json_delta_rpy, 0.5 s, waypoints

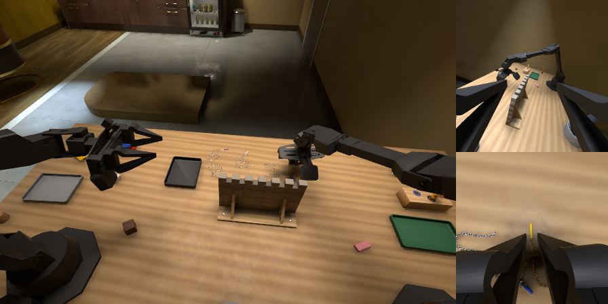R 521 -164 12, 26 5 -96, 19 -98 1, 15. L 256 209 297, 20 -98 -9, -95 -21 22, 66. Camera -52 3 630, 69 10 -72, 15 -99 1

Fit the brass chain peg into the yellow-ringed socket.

{"right": {"position": {"x": -0.6, "y": 2.4, "z": 0.0}, "rotation": {"roll": 0.3, "pitch": -0.1, "yaw": 0.1}, "grip": 0.00}, "left": {"position": {"x": 0.1, "y": 0.0, "z": -0.3}, "rotation": {"roll": 0.0, "pitch": 0.1, "yaw": 0.0}}}
